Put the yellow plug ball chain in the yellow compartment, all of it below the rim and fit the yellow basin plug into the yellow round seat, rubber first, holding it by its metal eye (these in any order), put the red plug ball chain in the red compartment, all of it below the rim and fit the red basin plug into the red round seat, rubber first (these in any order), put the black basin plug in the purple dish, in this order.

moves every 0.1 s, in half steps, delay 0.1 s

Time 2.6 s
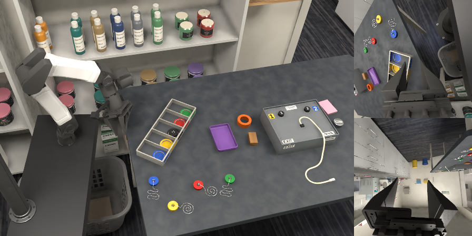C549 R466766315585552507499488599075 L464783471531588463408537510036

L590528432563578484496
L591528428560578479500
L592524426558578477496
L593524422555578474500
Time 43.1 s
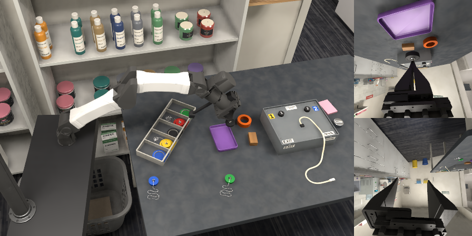C549 R466766315585552507499488599075 L558803492551586505493499600000

L541482501500498477500
L544478500501498475500
L536482498498498477500
L520498495499500483500
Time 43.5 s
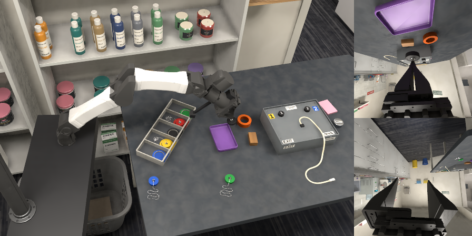C549 R466766315585552507499488599075 L561801493557582505493499600000

L505502495
L504494493499500489500
L508490494
hold
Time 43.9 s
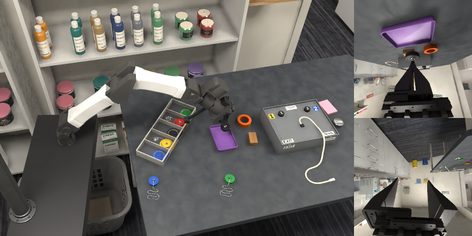C549 R466766315585552507499488599075 L560803492559581505493499600000

hold
hold
hold
hold
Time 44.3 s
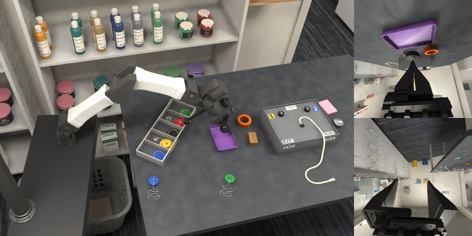C549 R466766315585552507499488599075 L561801492562578505493499600000

hold
hold
hold
hold
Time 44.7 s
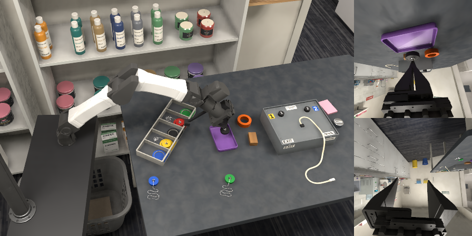C549 R466766315585552507499488599075 L562800492563578505493499600000

L504504499499500498500
L513500499500500492500
L513506499501500488500
L507520498501498490500
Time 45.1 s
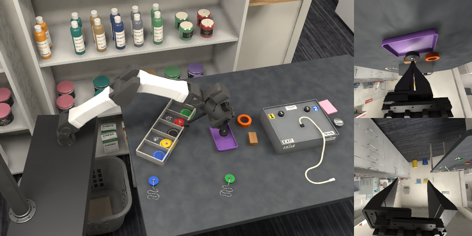C549 R466766315585552507499488599075 L562801492563577506493499600000

L499532498500498494500
L497534497501498496500
L498530499501498496500
L502526501501498496500
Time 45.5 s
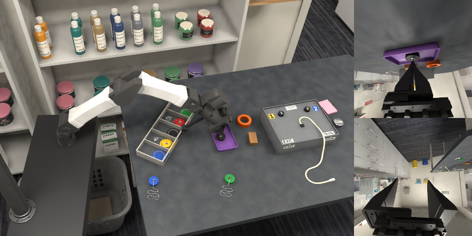C549 R466766315585552507499488599075 L560807492562578505493499600000

L500528500500498500500
L496526499
hold
hold
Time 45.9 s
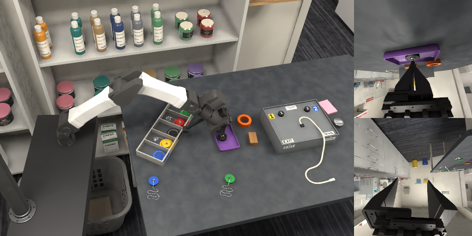C549 R466766315585552507499488599075 L561809492565576506493499600000

hold
L488522499498498506519
hold
hold
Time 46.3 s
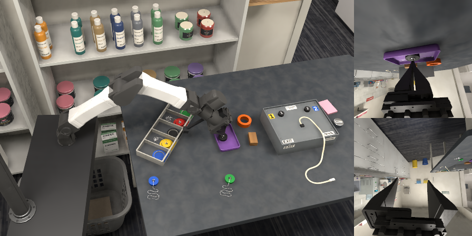C549 R466766315585552507499488599075 L561809492565576506493499600014

L492514500
L494506500
L494486498
L492462498499500502500
L478434496
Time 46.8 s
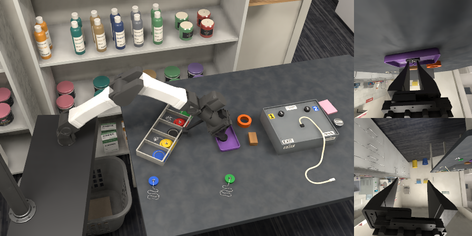C549 R466766315585552507499488599075 L560810492564576506493499600019

L462410495
L434396492499500504500
L408394488
L391394488
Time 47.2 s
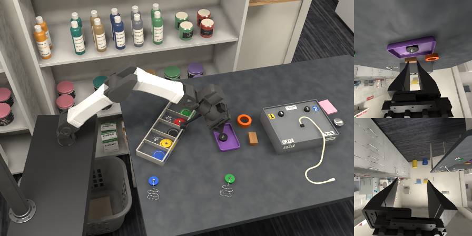C549 R466766315585552507499488599075 L556796491565575506493499600019

L393394489
L411408491499500504500
L433428494
L455458496
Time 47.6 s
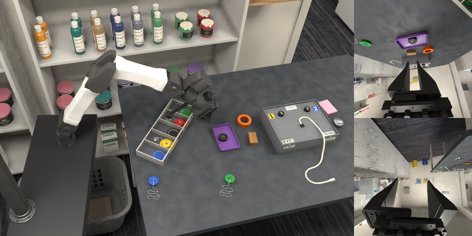C549 R466766315585552507499488599075 L542780490565576506493499600019

hold
hold
hold
hold
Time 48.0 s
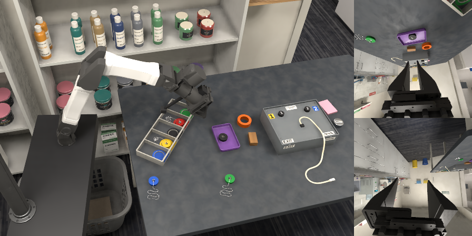C549 R466766315585552507499488599075 L538776490565576506493499600019

hold
hold
L494498498
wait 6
L494498498500500500500
hold
L496498499
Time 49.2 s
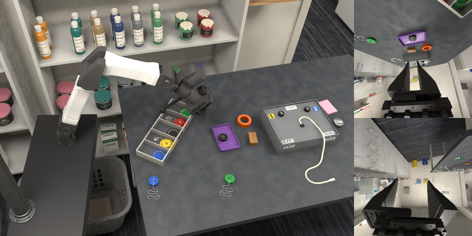C549 R466766315585552507499488599075 L538777490564577506493499600019

done
